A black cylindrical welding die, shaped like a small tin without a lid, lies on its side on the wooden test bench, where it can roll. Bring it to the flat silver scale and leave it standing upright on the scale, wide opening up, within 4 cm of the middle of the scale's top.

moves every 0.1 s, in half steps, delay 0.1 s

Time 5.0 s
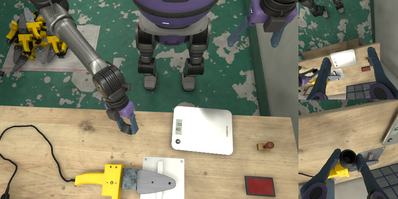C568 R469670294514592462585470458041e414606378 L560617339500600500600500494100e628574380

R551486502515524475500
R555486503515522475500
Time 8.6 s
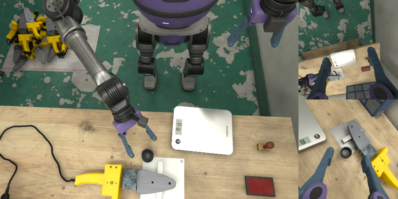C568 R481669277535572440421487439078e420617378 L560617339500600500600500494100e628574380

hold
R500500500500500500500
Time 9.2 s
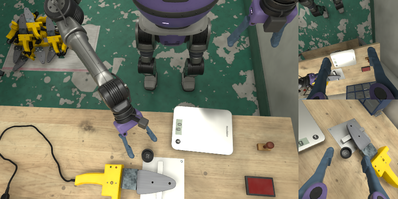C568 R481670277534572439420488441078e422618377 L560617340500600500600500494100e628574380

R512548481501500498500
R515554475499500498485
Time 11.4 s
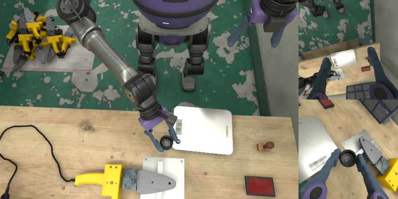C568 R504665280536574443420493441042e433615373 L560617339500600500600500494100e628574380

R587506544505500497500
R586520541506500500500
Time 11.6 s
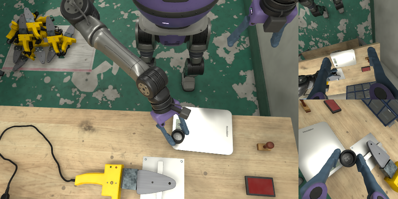C568 R516665286537574444420495441042e440615372 L560617339500600500600500494100e628574380

R580532540506500500500
R563542533505500497500
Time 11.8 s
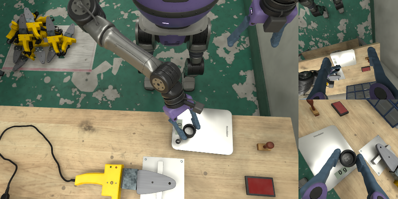C568 R526667291537576446420497440042e446617372 L560617339500600500600500494100e628574380

R543548523505500497500
R525542513
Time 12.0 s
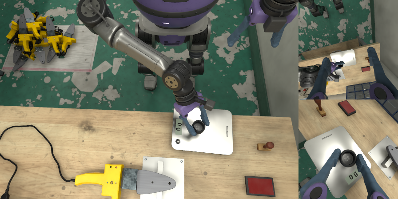C568 R532673294538577448420499441042e450620373 L560617340500600500600500494100e628574380

R509528505
R502512501
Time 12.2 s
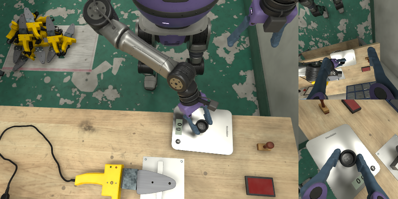C568 R535677295538577448420500440042e452621373 L560617339500600500600500494100e628574380

R500502500
hold
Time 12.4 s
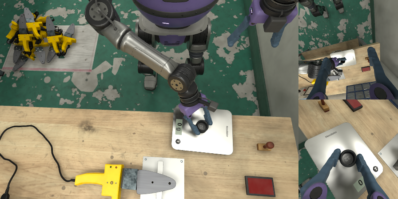C568 R535678295538577448420500440042e452622373 L560617339500600500600500494100e628574380

hold
R498500499
R498504499
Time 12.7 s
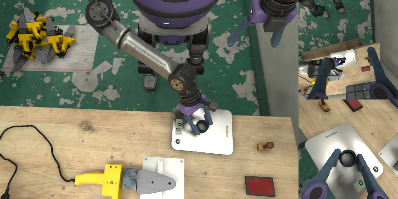C568 R535678295538577448420500440042e452622373 L560617339500600500600500494100e628574380

R500510500
R502512501
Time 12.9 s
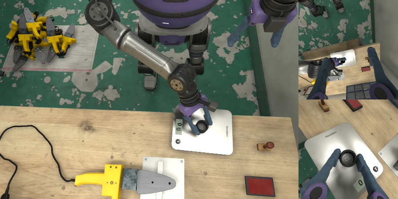C568 R534678295538577448420500440042e452622373 L560617339500600500600500494100e628574380

R500510500
R498510499
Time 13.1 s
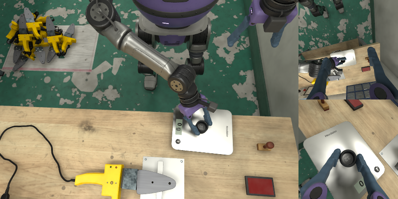C568 R535679295538577448420500440042e452623374 L560617339500600500600500494100e628574380

R498516499
R500500500
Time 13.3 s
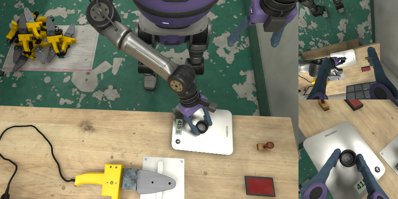C568 R535680295538576448420500440042e452623374 L560617340500600500600500494100e628574380

hold
hold
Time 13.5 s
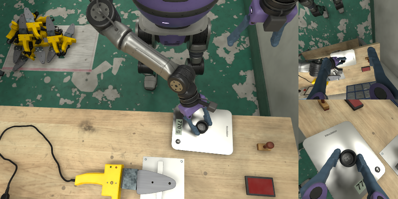C568 R535680295538577448420499440042e453623374 L560617339500600500600500494100e628574380

hold
hold
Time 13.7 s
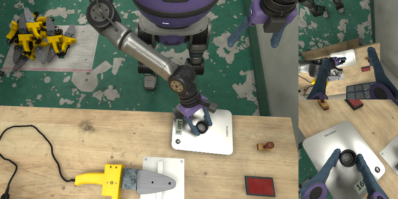C568 R535680295538577448420500440042e453623374 L560617339500600500600500494100e628574380

hold
R498500499500500500535
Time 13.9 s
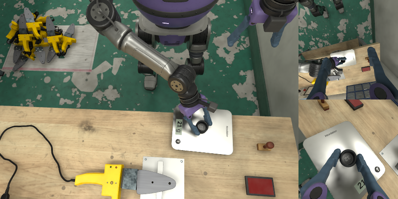C568 R535680295538577448420500440042e453623374 L560617340500600500600500494100e628574380

hold
hold
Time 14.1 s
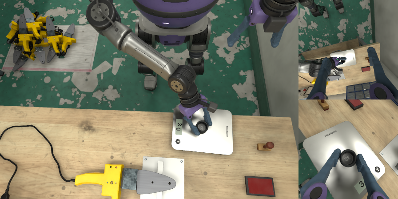C568 R535680295538577448420500440042e452623374 L560617339500600500600500494100e628574380

hold
hold
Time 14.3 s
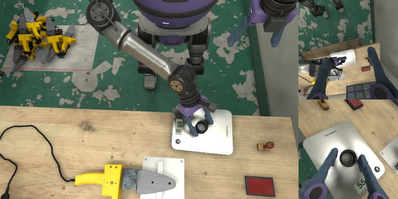C568 R534679295538577448420500440077e452623374 L560617340500600500600500494100e628574380

hold
R499494504
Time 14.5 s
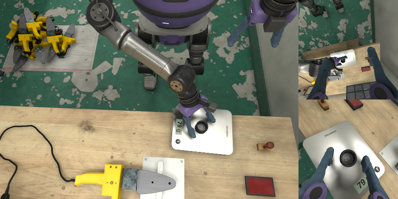C568 R534680295538577448420500440077e452623374 L560617339500600500600500494100e628574380

R495478509
R490454514
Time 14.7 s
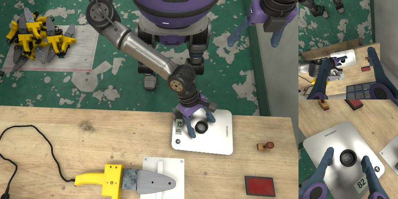C568 R534678296538577448420500440077e451622373 L560617339500600500600500494100e628574380

R484430518
R483414522
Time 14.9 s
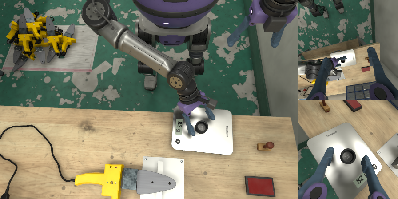C568 R533672298538577448420500441077e446618372 L560617339500600500600500494100e628574380

R485410523
R487422517
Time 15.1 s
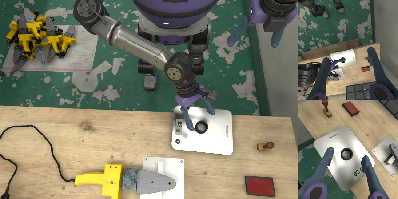C568 R531662300538577448420499441077e441614372 L560617340500600500600500494100e628574380

R493444510
R496468505
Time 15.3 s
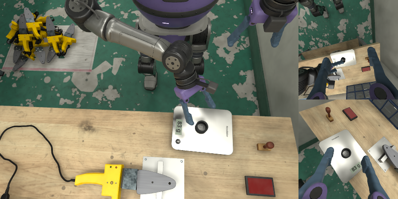C568 R530656302538577448420499441077e440612371 L560617340500600500600500494100e628574380

R498486501
R500496500
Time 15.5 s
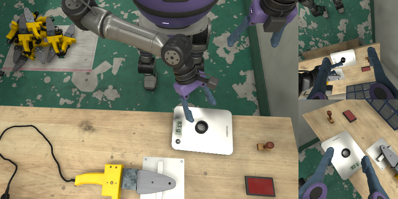C568 R529652302538577448420499440077e439610371 L560617340500600500600500494100e628574380

hold
hold
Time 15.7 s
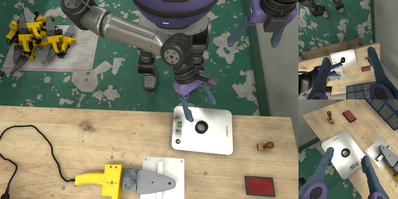C568 R529651302538577448420500440077e439610371 L560617339500600500600500494100e628574380

hold
hold
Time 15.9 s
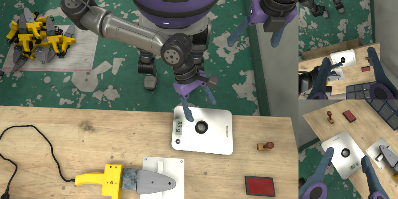C568 R529651302538577448420500440077e439610371 L560617339500600500600500494100e628574380

hold
hold
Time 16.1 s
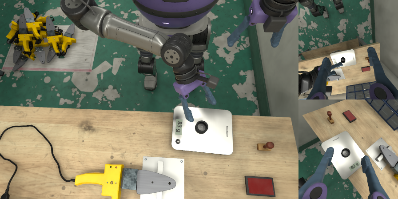C568 R529651302538577448420500440077e439610371 L560617339500600500600500494100e628574380

hold
hold
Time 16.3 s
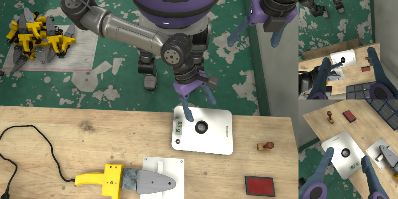C568 R529651302538577448420500440077e439610371 L560617339500600500600500494100e628574380

hold
hold
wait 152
done
